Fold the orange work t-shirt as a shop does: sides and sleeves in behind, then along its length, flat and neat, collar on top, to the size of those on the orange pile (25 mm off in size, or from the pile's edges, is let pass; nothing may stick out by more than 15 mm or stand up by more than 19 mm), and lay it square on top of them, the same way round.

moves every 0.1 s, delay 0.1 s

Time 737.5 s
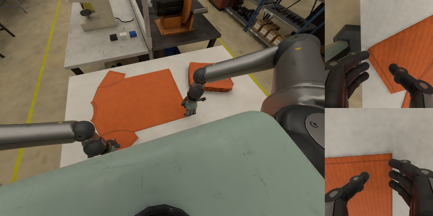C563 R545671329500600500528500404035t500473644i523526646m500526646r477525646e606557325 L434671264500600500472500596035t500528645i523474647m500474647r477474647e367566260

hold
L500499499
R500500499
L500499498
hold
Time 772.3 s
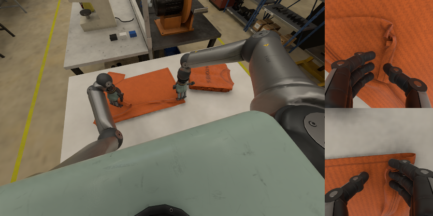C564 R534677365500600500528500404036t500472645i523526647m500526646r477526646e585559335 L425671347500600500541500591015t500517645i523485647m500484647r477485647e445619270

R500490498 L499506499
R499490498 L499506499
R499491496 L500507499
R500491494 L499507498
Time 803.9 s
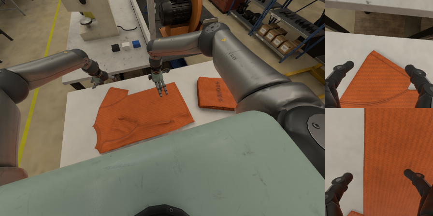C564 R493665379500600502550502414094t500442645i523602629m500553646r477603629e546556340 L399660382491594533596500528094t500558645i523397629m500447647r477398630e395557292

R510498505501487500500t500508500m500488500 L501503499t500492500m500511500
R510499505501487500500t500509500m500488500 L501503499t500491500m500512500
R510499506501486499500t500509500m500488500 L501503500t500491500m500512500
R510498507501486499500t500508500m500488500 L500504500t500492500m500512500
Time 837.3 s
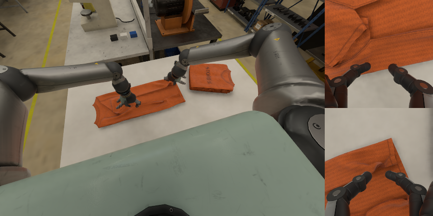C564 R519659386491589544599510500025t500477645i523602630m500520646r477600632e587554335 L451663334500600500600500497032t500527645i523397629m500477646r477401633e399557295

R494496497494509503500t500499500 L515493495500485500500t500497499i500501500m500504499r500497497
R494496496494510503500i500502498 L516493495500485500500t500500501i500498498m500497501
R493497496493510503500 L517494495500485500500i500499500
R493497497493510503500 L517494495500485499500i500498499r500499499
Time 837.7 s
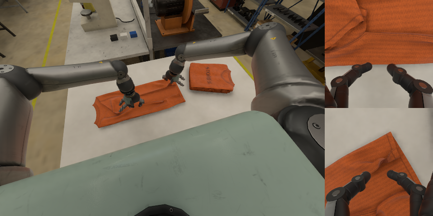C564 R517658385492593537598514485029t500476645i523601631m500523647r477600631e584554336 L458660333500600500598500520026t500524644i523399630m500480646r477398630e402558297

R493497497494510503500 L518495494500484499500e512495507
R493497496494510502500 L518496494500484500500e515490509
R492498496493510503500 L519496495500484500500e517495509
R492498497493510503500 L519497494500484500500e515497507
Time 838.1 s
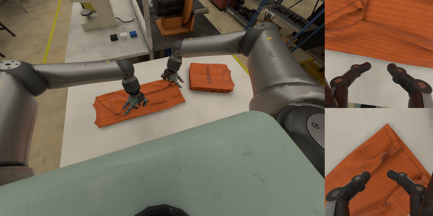C564 R514657383493596529594516469029t500476645i523601631m500523647r477600631e580555337 L465658331500600500591500542029t500525645i523397629m500478646r477397629e407556299

R493499496493510503500 L517498495500484500500e516497507
R492499495493511503500 L517499495500484499500e513500505
R492499495493511503500 L516499495500483499500e511502504
R491499495493510503500 L516499494500483499500e510506503
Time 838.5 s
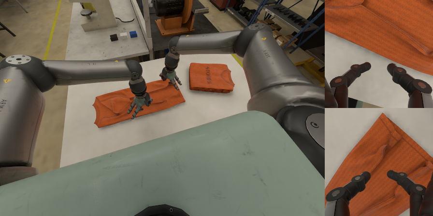C564 R510657382492598518585516451029t500476645i523601631m500523647r477600631e575557338 L474657329500600500575500566029t500525645i523397629m500478646r477397629e414556302

R491499495494510502500 L516499494500484498500e508507502
R492499496494511502500 L516499495500484498500e509500503
R492499495493510503500 L516500495500484498500e511497504
R491499494493510503500 L516499495500484498500e510501503
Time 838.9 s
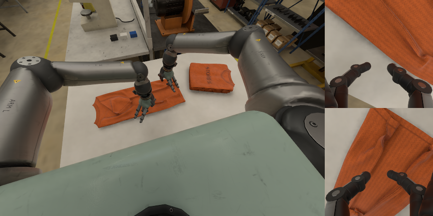C564 R507657381491599511577514438029t500476645i523601631m500523647r477600631e573558339 L481657327502600500559499581029t500525645i523397629m500478646r477397629e417557303

R492500495494510503500 L516499494500485499500e509504502
R492500495494510503500 L515500494500485499500
R492499494494510503500 L515500495500485498500
R491499494494510503500 L515500496500485498500
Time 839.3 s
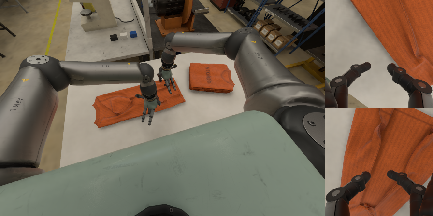C564 R503658378487599502565510424029t500476645i523601631m500523647r477600631e570560339 L488657325504600501536498593029t500525645i523397629m500478646r477397629e422559304

R492500494494509502500 L514500496500485499500
R492501495494509502500 L515500495500486499500
R492500495494509503500 L515500495500486498500e510501502
R492500494494508503500 L513501495500487499500e511494503
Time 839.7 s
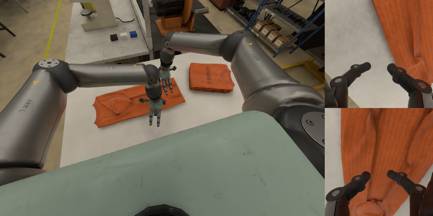C564 R500658377484599496554506416029t500476645i523601631m500523647r477600631e568562339 L495658324505600502517497599029t500525645i523397629m500478646r477397629e425561305

R492501494495508502500 L513501496500487499500e512496503
R493501494495508502500 L512501496500487499500e509504501
R493501495495508502500 L512501495500488499500
R493500495495508502500 L512501496500489499500
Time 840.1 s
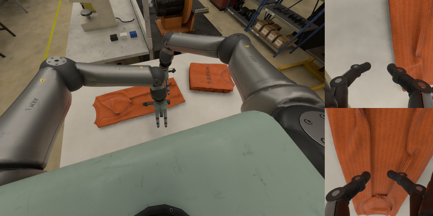C564 R496659375479597490543500410029t500476645i523601631m500523647r477600631e566564339 L500658323506600503496497600029t500525645i523397629m500478646r477397629e430560306

R493500495496507502500 L511501496500490499500
R494501495496506502500 L511501496500490498500
R494501495496506502500 L510501497501490499500
R494501495496506502500 L508500497501491499500
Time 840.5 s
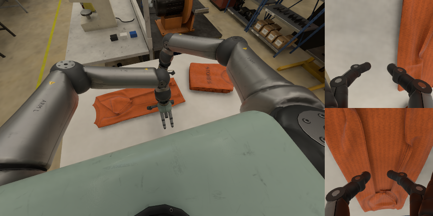C564 R493659373474596485532494405029t500476645i523601631m500523647r477600631e565566338 L506659321507600504478498598029t500525645i523397629m500478646r477397629e434564306

L505500497500495499500
hold
hold
hold
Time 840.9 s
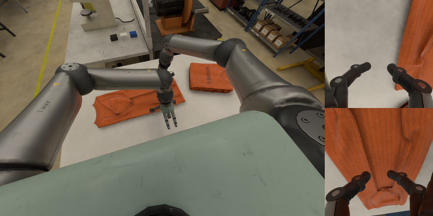C564 R492660372472595484528492404029t500476645i523601631m500523647r477600631e565567338 L508660321508600505472498596029t500525645i523397629m500478646r477397629e435565306

hold
hold
R498499498 L499499498
hold
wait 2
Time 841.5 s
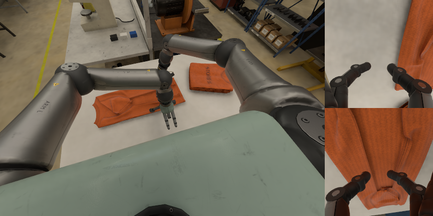C564 R492660372472595484528492404029t500476645i523601631m500523647r477600631e565567338 L508660321508600505472498596029t500525645i523397629m500478646r477397629e435565306

B502497500
B507488500
L500500500 B514476500
B521464500
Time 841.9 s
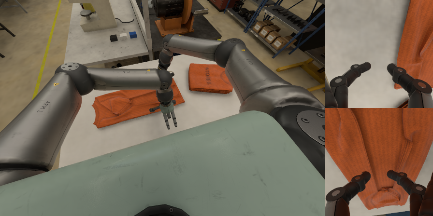C563 R492659373473595484528492404029t500476645i523601631m500523647r477600631e565567339 L509659322508600505472497596029t500525645i523397629m500478646r477397629e436565306

R505501503 B526456500
B530450500
B531449500
B529451500
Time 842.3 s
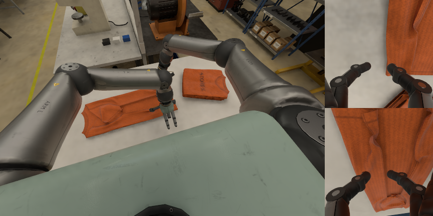C564 R491660372472595484528492404029t500476645i523601631m500523647r477600631e562567335 L508660321508600504472498596029t500525645i523397629m500478646r477397629e433565303

B526455500
B521464500
B515475500
B507489500
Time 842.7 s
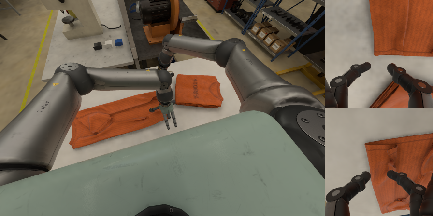C564 R491660371472595484528492404029t500476645i523601631m500523647r477600631e562567336 L507660320507600504472498596029t500525645i523397629m500478646r477397629e432565303

hold
hold
hold
hold
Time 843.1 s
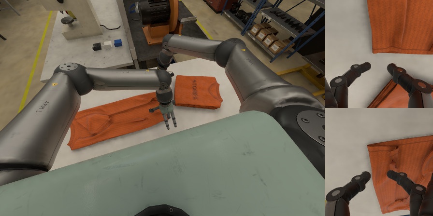C563 R491659372473595484528492404029t500476645i523601631m500523647r477600631e565567339 L508659321508600505472497596029t500525645i523397629m500478646r477397629e435565306

hold
hold
hold
hold
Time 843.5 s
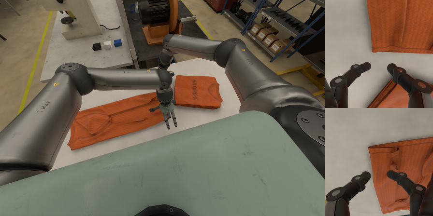C564 R491660372472595484528492404029t500476645i523601631m500523647r477600631e564567338 L508660321507600504472498596029t500525645i523397629m500478646r477397629e435565305

hold
R499502498 L499503498
R500507498 L499507499
R499510498 L498509499
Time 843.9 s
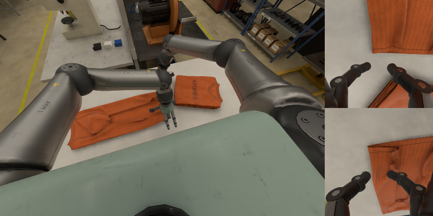C563 R492661372472595484528492404029t500476645i523601631m500523647r477600631e565567338 L508661321508600505472498596029t500525645i523397629m500478646r477397629e435565306

R498510498 L497510499
R498511497 L497511498
R499512497 L498512498
R499512498 L498513498
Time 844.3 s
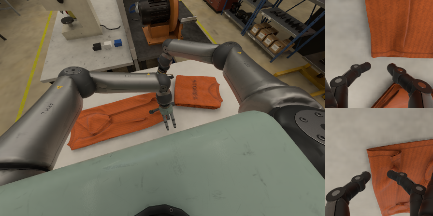C564 R491667371472595484528492404029t500476645i523601631m500523647r477600631e563571337 L507666321508600504472498596029t500525645i523397629m500478646r477397629e435569305

R499512498 L498513498
R499513498 L498513499
R499513498 L499513499
R499513498501500500500 L499512498
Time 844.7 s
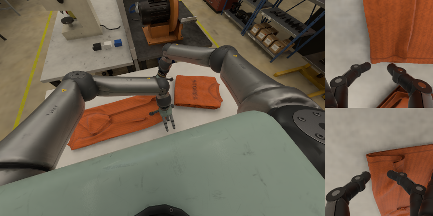C564 R491672371472595484528492404029t500476645i523601631m500523647r477600631e561573337 L507672320508600505472498596029t500525645i523397629m500478646r477397629e435571304

R500512499 L499512498
R500511498 L500511499
R499510498 L500511499
R499509499 L499510499
